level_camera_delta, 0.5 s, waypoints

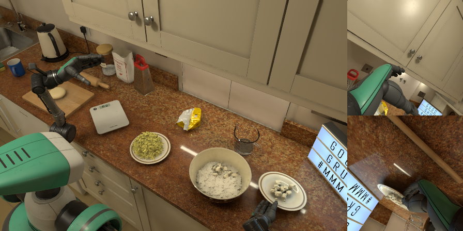R 352 1023 547, 58 -2 81, 2 100 2, 1, tips 17 53 121, 20 68 124, 4 69 125, -13 65 121, -28 69 109. L -322 614 882, 95 8 -30, -31 37 -88, 96, tips 15 12 123, 21 -106 124, 4 -106 125, -13 -107 122, -28 -104 102. Camera 1082, -3 70 71, 100 4 0

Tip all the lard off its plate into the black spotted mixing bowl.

R495435487519496487499t503528480i500483495m500491497r500500500l500500500 L500499499500500500500
